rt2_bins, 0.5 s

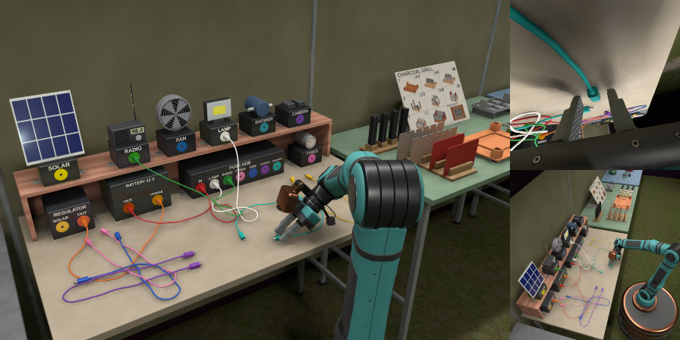R 462 44 20, -1 74 -67, -100 -1 0, 34. Base. Camera -638 446 819, 86 -25 -45, -28 -96 -1

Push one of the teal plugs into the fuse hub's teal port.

0 128 128 128 126 128 128 254 128 128 128
